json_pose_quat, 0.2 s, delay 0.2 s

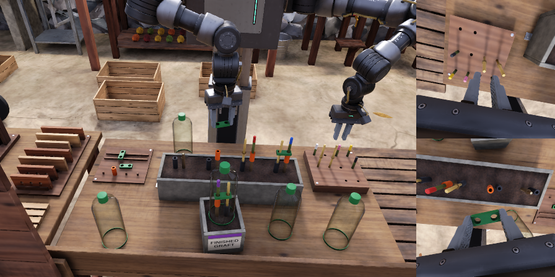R 467 -4 1067, 0 0 -100, 39 -92 0, 49. L 372 421 976, 0 -1 -100, 7 -100 1, 20. Base. Camera 1316 35 1689, -77 -8 -63, -11 99 2
{"right": {"position": [0.467, -0.004, 1.067], "rotation": [0.000, 0.980, 0.198, -0.001], "gripper": 0.049}, "left": {"position": [0.372, 0.421, 0.976], "rotation": [0.005, 0.999, 0.034, 0.000], "gripper": 0.020}, "base": [0.000, 0.000, 0.000]}

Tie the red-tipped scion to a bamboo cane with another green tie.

{"right": {"position": [0.487, 0.075, 1.094], "rotation": [-0.003, 0.998, 0.069, 0.002], "gripper": 0.043}, "left": {"position": [0.372, 0.425, 0.968], "rotation": [0.003, 0.999, 0.034, 0.000]}}
